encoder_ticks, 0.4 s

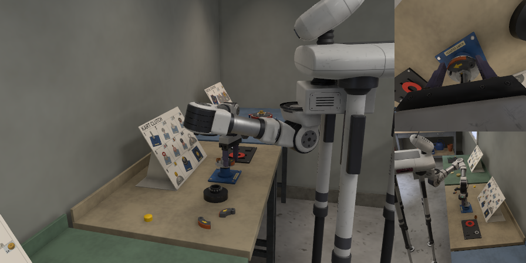R joints -29 105 87 137 78 81 -79, 487 -215 80, 0 0 -100, 48 88 0, 69. Torso joints 637. Base. Camera 412 1125 584, 15 -95 -26, -99 -15 -4
1721,3246,3041,3606,2932,2966,1147,69,637,0,0,2048

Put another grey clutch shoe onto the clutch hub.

1708,3271,2972,3592,2865,2997,1165,69,638,0,0,2048
